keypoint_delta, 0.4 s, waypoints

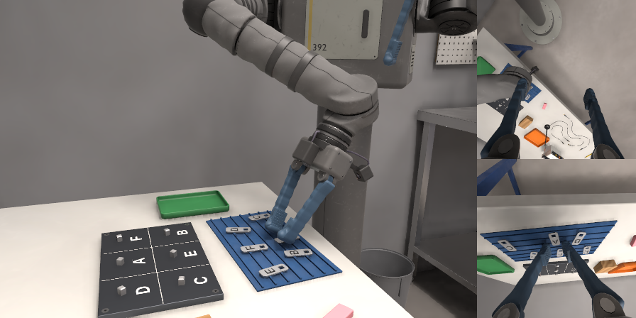R 73 300 632, -49 84 -24, 44 0 -90, 25. L 310 20 653, 0 100 0, 83 0 -55, 124. Camera 1128, 0 27 96, 100 0 0

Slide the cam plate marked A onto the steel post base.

R499509500501501500501500500 L499500500
